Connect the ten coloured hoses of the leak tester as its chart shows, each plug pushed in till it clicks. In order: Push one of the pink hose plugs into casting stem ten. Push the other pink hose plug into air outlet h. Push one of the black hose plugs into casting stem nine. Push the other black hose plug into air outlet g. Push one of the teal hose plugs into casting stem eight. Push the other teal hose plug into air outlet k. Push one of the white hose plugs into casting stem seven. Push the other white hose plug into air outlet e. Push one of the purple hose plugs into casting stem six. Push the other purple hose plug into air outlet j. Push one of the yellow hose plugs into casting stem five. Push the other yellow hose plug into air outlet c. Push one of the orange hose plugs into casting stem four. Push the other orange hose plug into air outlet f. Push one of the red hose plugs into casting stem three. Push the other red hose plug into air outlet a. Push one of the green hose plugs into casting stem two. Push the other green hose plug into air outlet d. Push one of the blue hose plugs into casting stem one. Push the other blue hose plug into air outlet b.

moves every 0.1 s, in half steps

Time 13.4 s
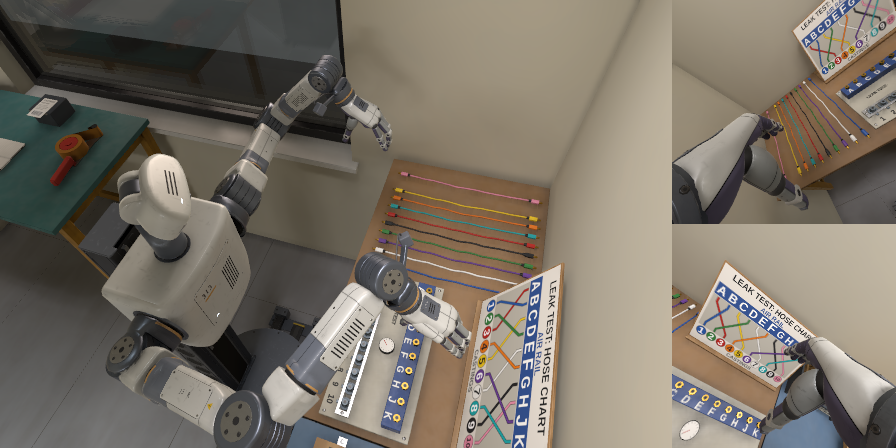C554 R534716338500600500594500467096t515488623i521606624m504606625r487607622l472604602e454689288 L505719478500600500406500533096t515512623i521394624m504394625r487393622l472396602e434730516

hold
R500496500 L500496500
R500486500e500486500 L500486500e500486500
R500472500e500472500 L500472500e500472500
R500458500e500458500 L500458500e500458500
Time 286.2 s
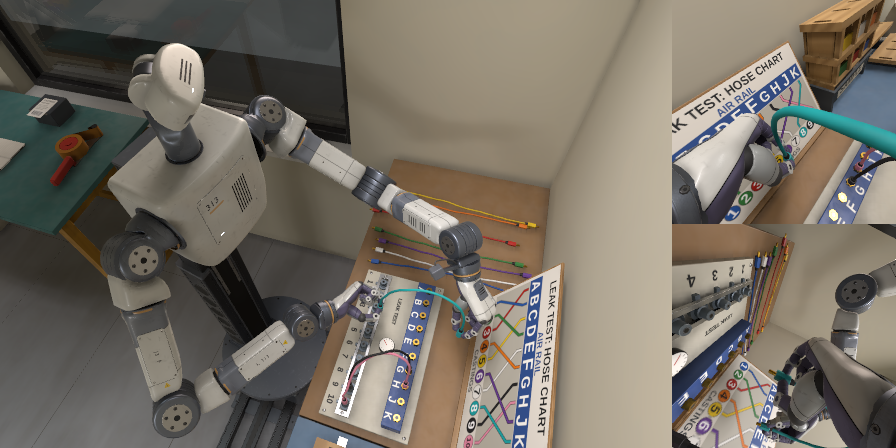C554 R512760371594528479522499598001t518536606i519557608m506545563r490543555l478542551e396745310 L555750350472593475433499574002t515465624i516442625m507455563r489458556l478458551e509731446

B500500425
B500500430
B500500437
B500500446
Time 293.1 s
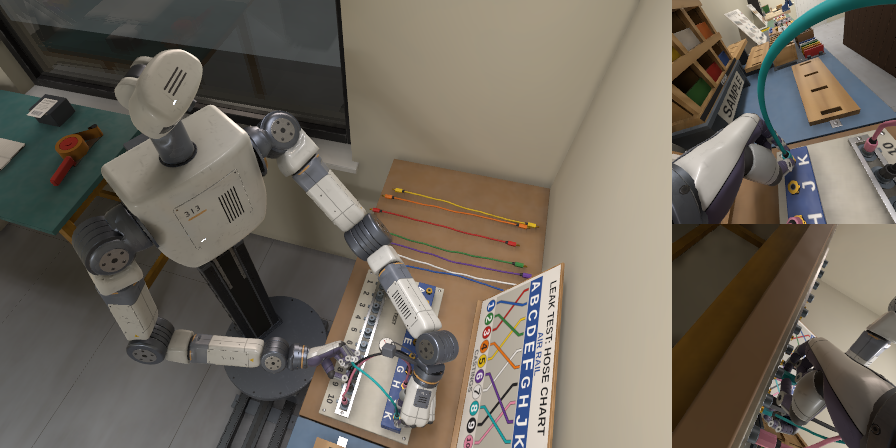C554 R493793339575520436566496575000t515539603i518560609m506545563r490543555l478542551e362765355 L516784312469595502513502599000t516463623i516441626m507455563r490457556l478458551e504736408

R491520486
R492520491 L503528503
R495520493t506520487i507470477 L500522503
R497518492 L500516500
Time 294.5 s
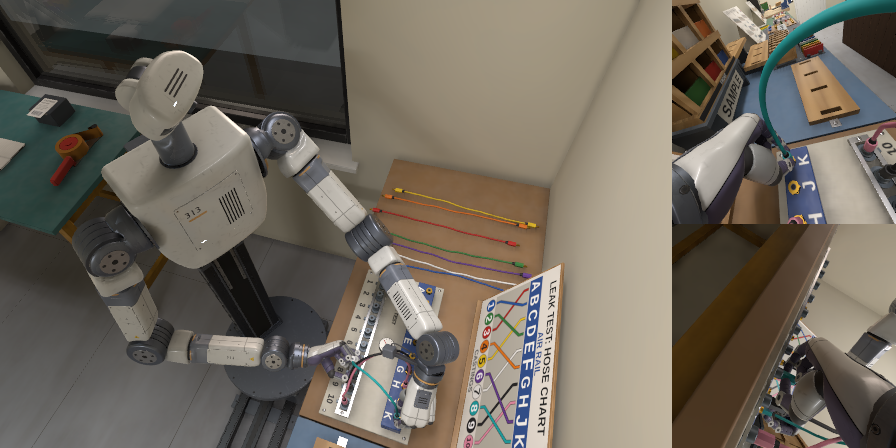C554 R493793339574520436566497575000t516539604i518560609m506545563r490543555l478542551e361765355 L516784312469595504513500599000t516463623i516441626m507455563r490457556l478458551e504736408

L502498501
hold
L500496500
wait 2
Rt503516490i505477484 Lt504471486i506532484
Rt501506497i502491496 Lt501490496i502512496
Rt500499500i500501500 Lt500501500i500499500
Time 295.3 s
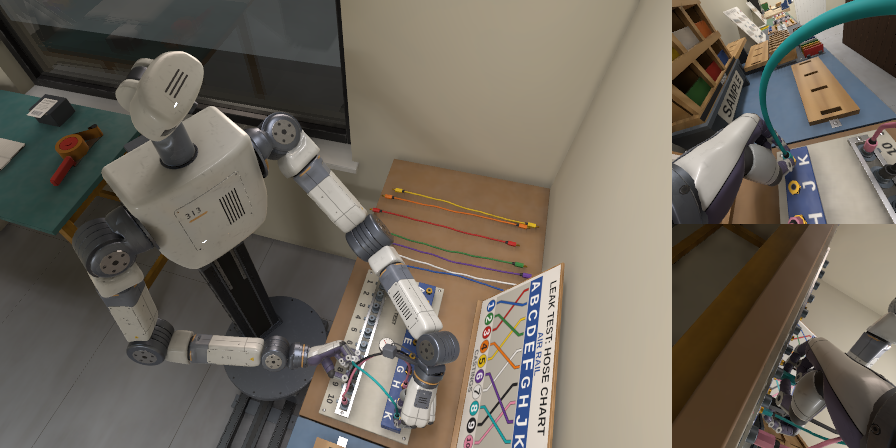C554 R493793339574521436566497575000t516538604i519560609m506545563r490543555l478542551e361765355 L517783312469595503513501599001t515464623i516440626m507455563r490457556l478458551e505736409

Rt500497501i499503500 Lt500503500i499497500
Rt500495501i499504499 Lt500504500i499495500
R501500498t501490503i499506499m500499505r500498504l501498502 Lt500507500i499495499m500501505r500502504l501502503
Ri499505498m500500506r500499503l500499503 L500502500i500497499m500501504r500501504l500501503
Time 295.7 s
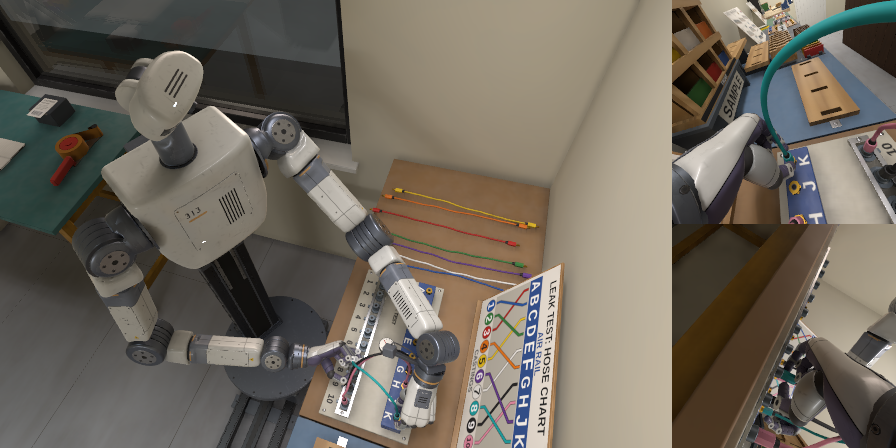C554 R492793339574521436566497575010t516531606i517567608m506544566r490542557l479541552e361765355 L517783312469595503513501599009t515469624i515435625m507456565r490458558l478459553e505736409

Rt501495501m500500506r500498507l501498506 Lt500503501i500500499m500501508r500502507l501502505
R497500503t501498500i500500499m500500506r500499504l500499504 L503500500i500501500m499500504l500501503
R489496509m500499505 L520490499m499499504r500500503
R481492518i500499501r500500502l500500502 L540478498500498500500m500500502r500500502l500500502
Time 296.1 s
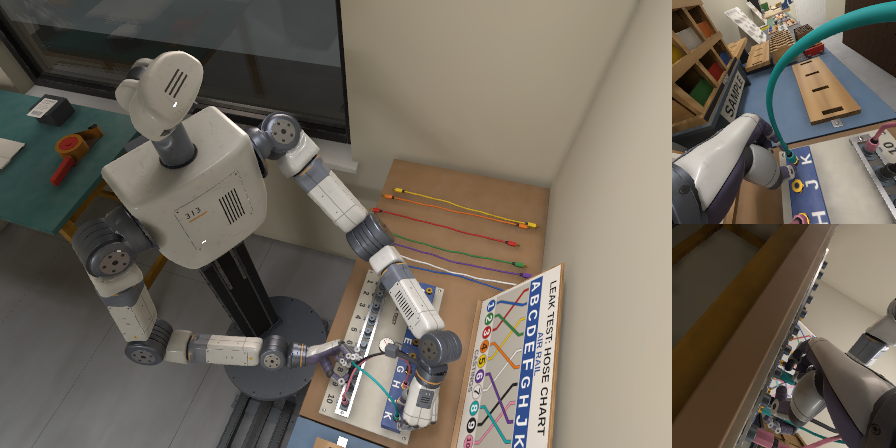C554 R491792340574521436566497575014t517527606i517568607m506544573r490541562l478540557e360765355 L519782312469595503513501599011t515471624i515435625m506456571r490459563l478461556e505735408

R469488529 L551464505499484502500m500500502r500500502
R462484534503500503500i500499500m500500501r500500502l500500502 L551458515500470503500m500500502
R464480535511502509500r500500502 L546456533499458504500m500500502r500500502l501500502
R474472530517502517500 L543456545500452506500m500500502
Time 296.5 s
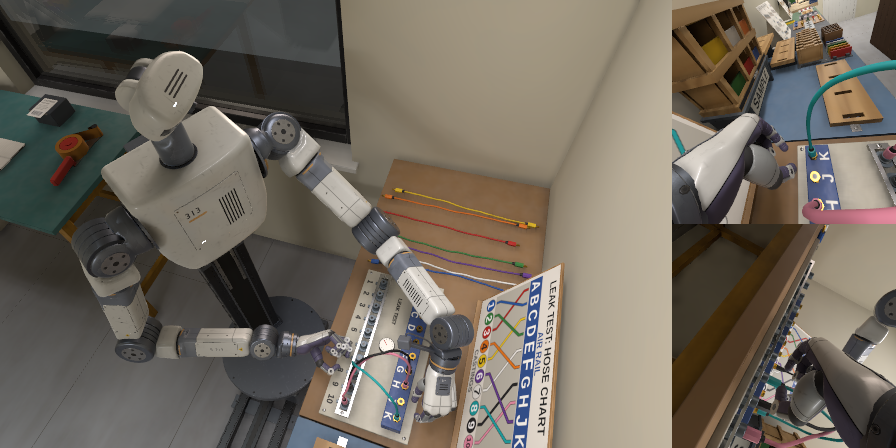C554 R485789346573526436567497575014t517527606i517567608m506544574r490541565l478540559e354764357 L528774315467594496492501600010t515471624i515435625m506456573r490460566l479461559e509735413

R484470524521502521500r500500502l501500501 L546466578500456506500
R491472516524502524500 L551474606500464506500e525526620
R495476514526502525500 L549486631500476503500
R495474514524502527500 L546490639500486503500
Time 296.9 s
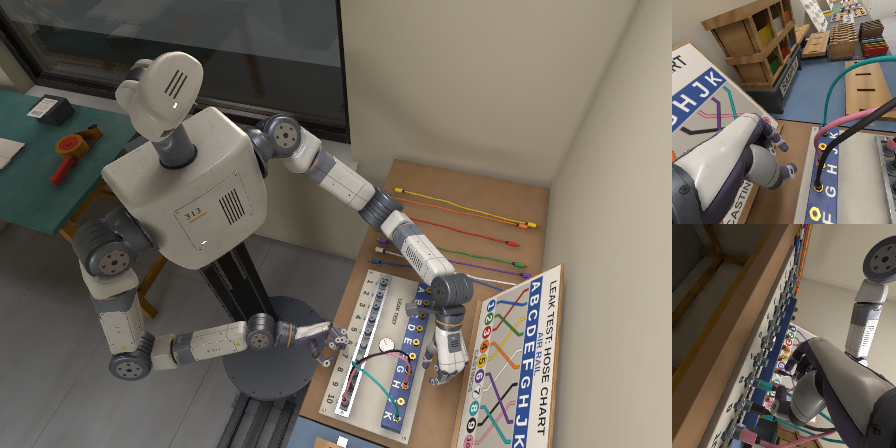C554 R482785350566547441568496573014t517527606i517567607m506544574r490541566l479540560e354761346 L538769336467594489469501595010t515471624i515435625m506456574r490459566l479461559e513740435

R495474514524502527500 L543496642500492503500
R495474512526502525500 L543496636500494503500
R495476512526502525500 L544498637502492501500
R495478512526502525500 L543498636500494500500
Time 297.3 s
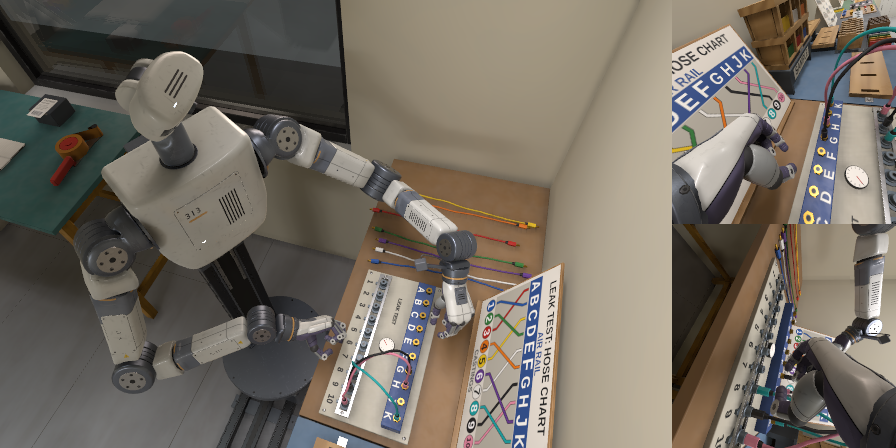C554 R481781353555567450570496571014t517527606i517567607m506544574r490541566l479540560e360759337 L546768363467593487464500593010t515471624i515435625m506456574r490459566l479461559e514740459

R497478513524502527500 L541498640500494500500
R497480513524502527500 L536496641498496499500
R497480513524502527500 L525498644497502495500
R495484512526502525500 L509500641494510489500e455470615
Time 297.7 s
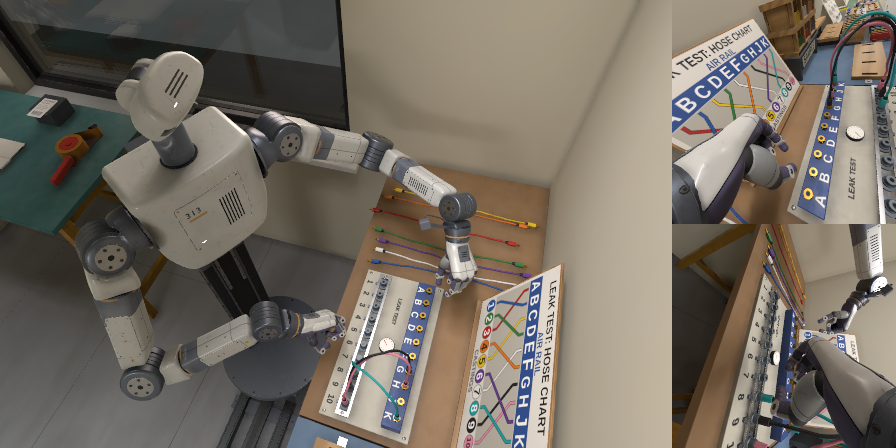C554 R479777356541583462571497570014t517527606i517567607m506544574r490541566l479540560e368757332 L552768391470594485463504593010t515471624i515435625m506456574r490459566l479461559e511734483

R496484510526502525500 L480502626489520479500
R496488510526502525500 L454504604484530473500
R496488510524502527500 L434508572484536467500
R496488510524502527500 L425508546484538467500
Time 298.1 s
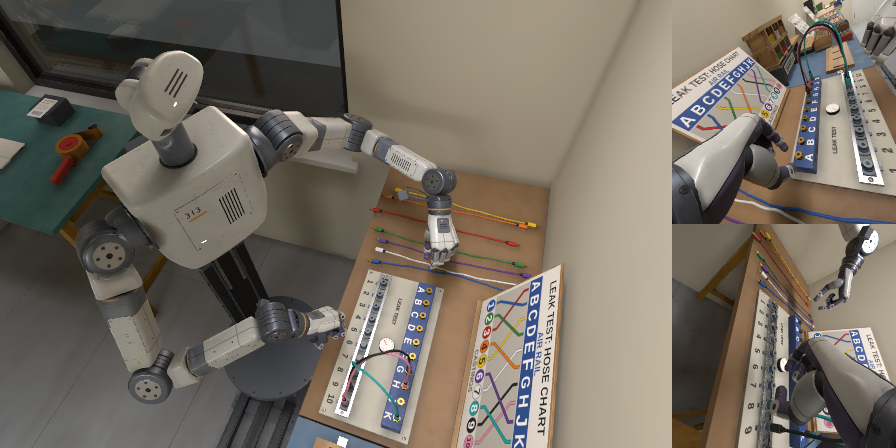C554 R478775359525594477573498569014t517527606i517567607m506544574r490541566l479540560e375755330 L544768410485597479484518597010t515471624i515435625m506456574r490459566l479461559e497731501

R498488511523502525500 L421510526485538468500
R496490510523502523500 L420510518484538470500
R498490509521502521500 L421510513484538470500
R498492509518502519500 L426508512485536471500
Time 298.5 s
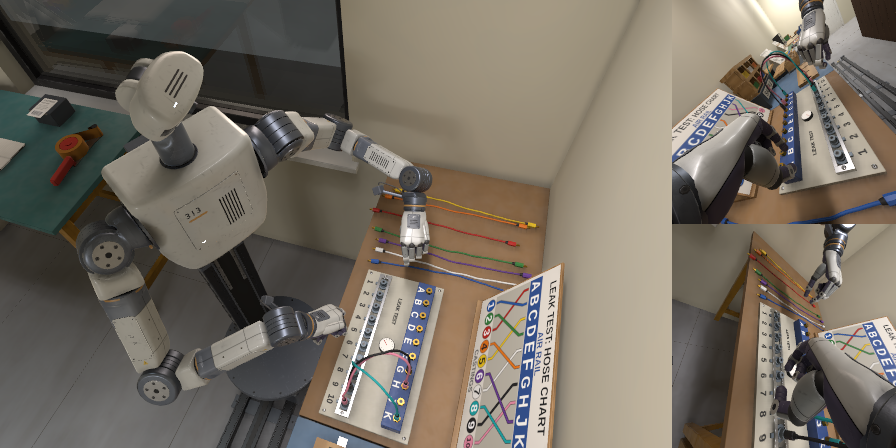C554 R477774361510599491574499567014t517527606i517567607m506544574r490541566l479540560e381753329 L529770413500596471514529595010t515471624i515435625m506456574r490459566l479461559e482735508

R499492507517502517500 L434508511488532474500
R499494507515502516500e520500507 L441508509489528477500
R499496504514502515500 L451506507489524482500
R498496506511500512500 L459506507492518485500
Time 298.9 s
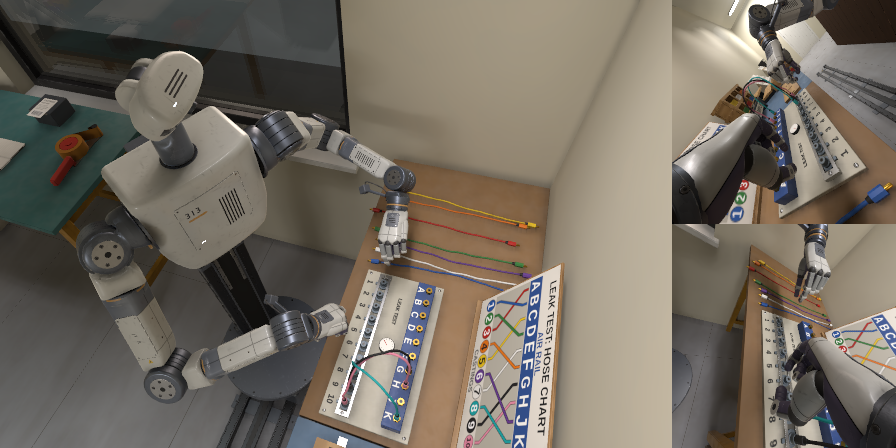C554 R476772363500600501575500566014t517527606i517567607m506544574r490541566l479540560e385753330 L518771414508593463536532588010t515471624i515435625m506456574r490459566l479461559e471737510

L476502506495512490500
hold
L500500500
hold
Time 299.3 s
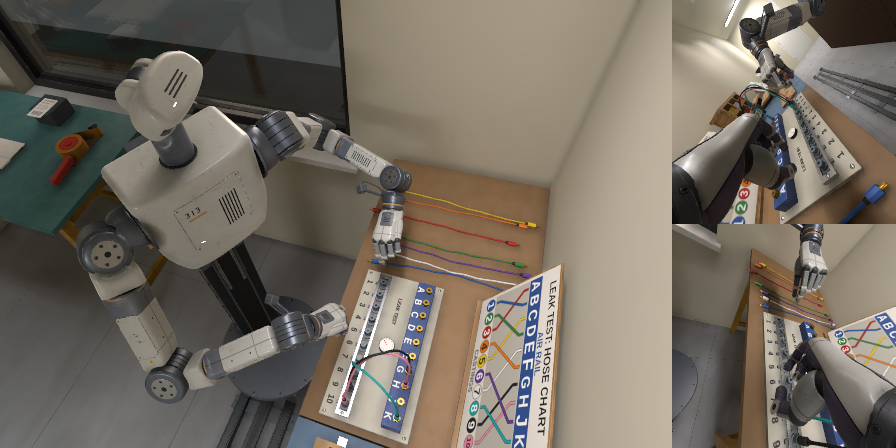C554 R476772363498600502574500567014t517527606i517567607m506544574r490541566l479540560e386753330 L516771415510592461540532586010t515471624i515435625m506456574r490459566l479461559e468737511

hold
B500500503
B500500512
B500500525
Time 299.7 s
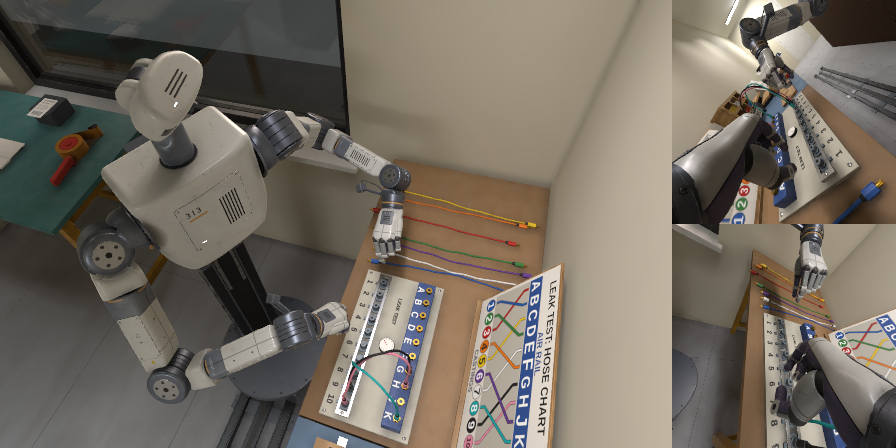C554 R477772365498600502573500568014t517527606i517567607m506544574r490541566l479540560e387753329 L516771417510592462538532587010t515471624i515435625m506456574r490459566l479461559e467737512

R502500501 B500500538
B500500551
B500500561
B500500570
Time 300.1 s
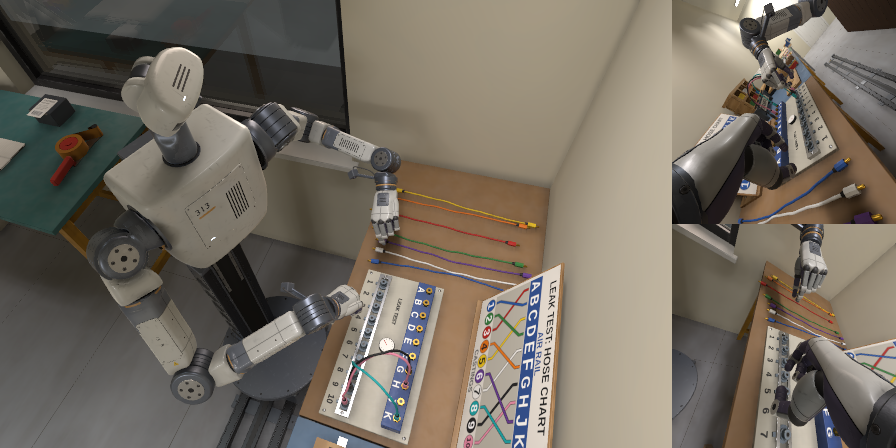C554 R485772377497600502562500579014t517527606i517567607m506544574r490541566l479540560e400753329 L516771435516592464524532592010t515471624i515435625m506456574r490459566l479461560e455737520

B500500575
B500500578
B500500580
B500500578
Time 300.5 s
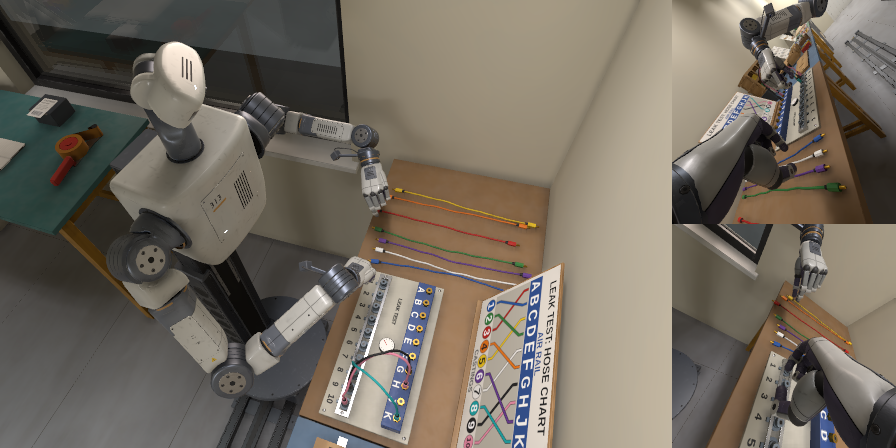C554 R493772398497600501543500590014t517527606i517567607m506544574r490541566l479540560e421753332 L510771461524592468503532595010t515471624i515435625m506456574r490459566l479461560e432737530

B500500575
B500500569
B500500559
B500500550
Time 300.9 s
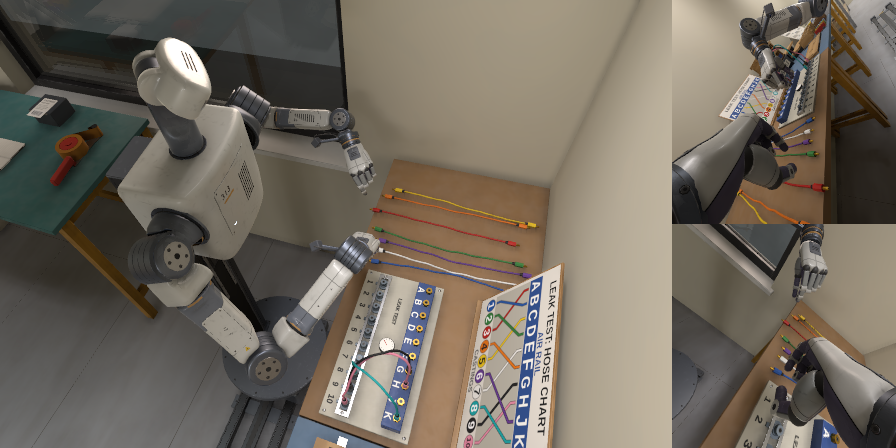C554 R496772416497600500525501597014t517527606i517567607m506544574r490541566l479540560e439753338 L501771482529592473485532593010t515471624i515435625m506456574r490459566l479461560e410737535

B500500538
B500500525
B500500511
hold
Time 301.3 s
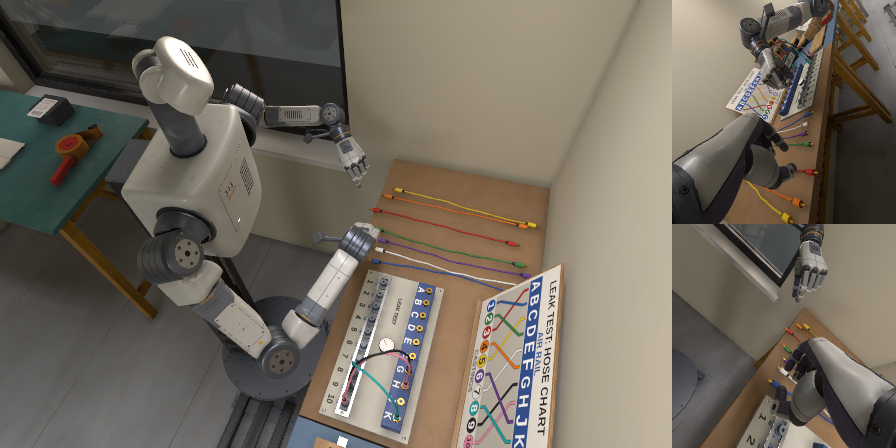C554 R497772423497600500519500598014t517527606i517567607m506544574r490541566l479540560e446753342 L497771488531592475479532592010t515471624i515435625m506456574r490459566l479461559e401737535

hold
R525516514503504508500 B500500501
R553532531504510517500
R576546543506514524500
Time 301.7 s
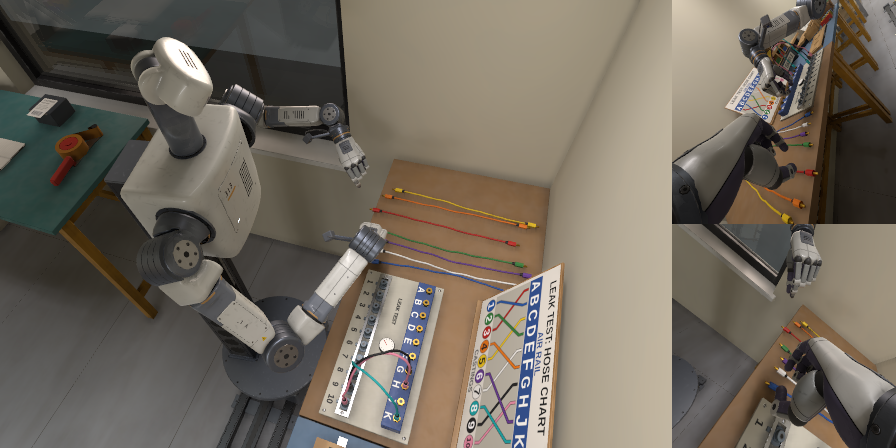C554 R503776426490599502522500597014t517527606i517567607m506544574r490541566l479540560e449752345 L497771488531592475479532592010t515471624i515435625m506456574r490459566l479461559e401737535

R584550547507514525500
R579548543507514522500
R569542540507512519500
R554534532505512515500e540472546
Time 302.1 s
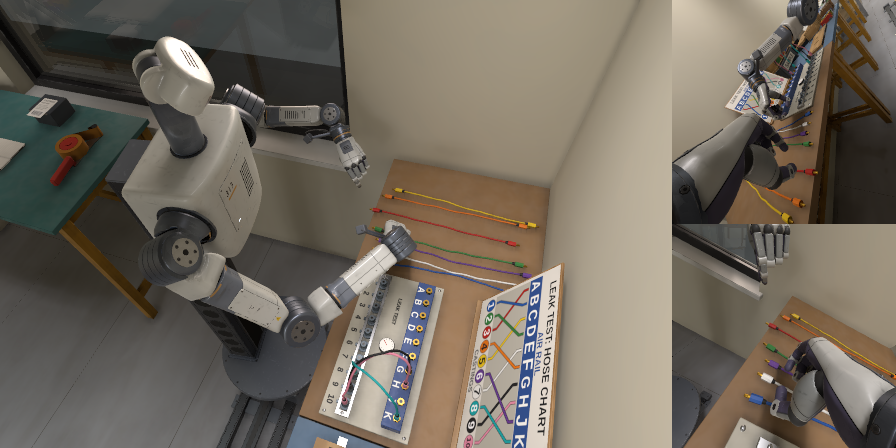C554 R517785435474596508531500595014t517527606i517567607m506544574r490541566l479540560e458748358 L497771488531592475479532592010t515471624i515435625m506456574r490459566l479461560e401737535

R544526526505510512500e537470527
R528516514
R512506505
hold
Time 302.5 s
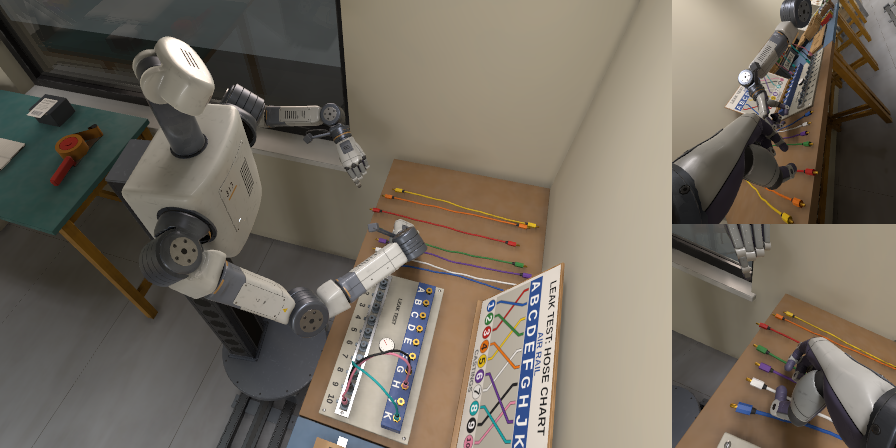C554 R521788438470595511534500594014t517527606i517567607m506544574r490541566l479540560e463744363 L498771488531592475479532592010t515471624i515435625m506456574r490459566l479461560e401737535

hold
hold
hold
R496524502t500501500e501500496
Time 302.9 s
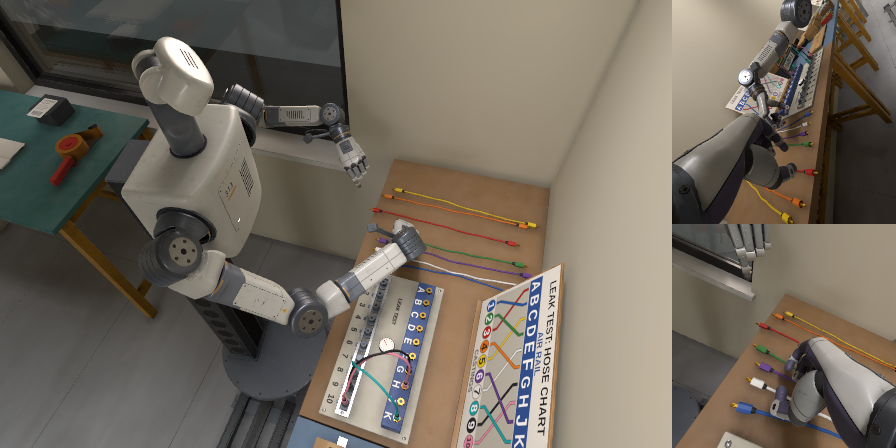C554 R521788437471595511534500594014t517527606i517567607m506544574r490541566l479540560e463744362 L497771488531592475479532592010t515471624i515435625m506456574r490459566l479461560e401737535

R492546503e501498493
R489558504e502498491
R492552503500498500500e505496494
R496546502e507494495
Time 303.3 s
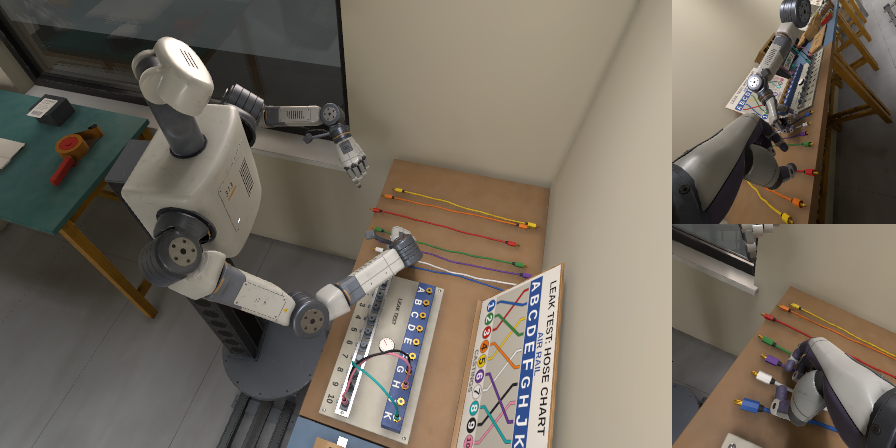C554 R519798438470595510533500594013t517528606i517567607m506544574r490541566l479540560e463744361 L497771488531592475479532592010t515471624i515435625m506456574r490459566l479461559e401737535

R499538502e508492497
R500530500e505492497
R497520500e505494497
R489512504t500499500e502496489
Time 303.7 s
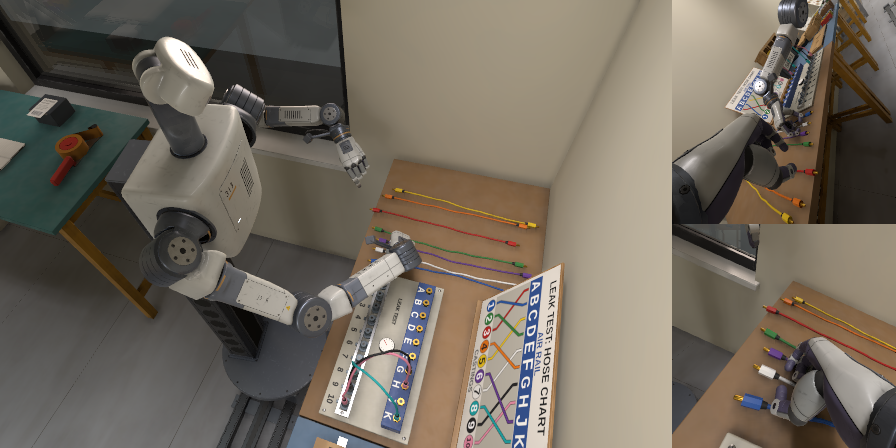C554 R519803438470595510533500594013t517528606i517567607m506544574r490541566l479540560e465742361 L497771488531592475479532592010t515471624i515435625m506456574r490459566l479461560e401737535

R476504509e496502483
R469502510
R469502510
R478506507i500499500
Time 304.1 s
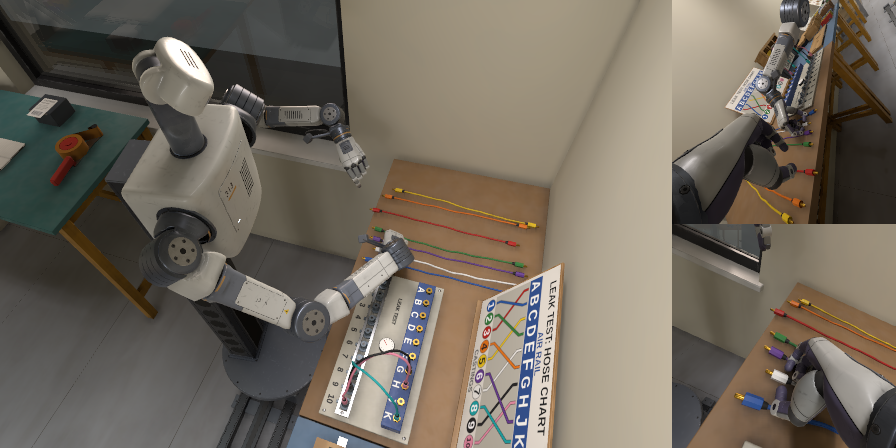C554 R514804440471595510533500594014t517527606i517567607m506544574r490541566l479540560e464744358 L497771488531592475479532592010t515471624i515435625m506456574r490459566l479461559e401737535

R490508502
hold
Ri500499501
R500504500t500501500
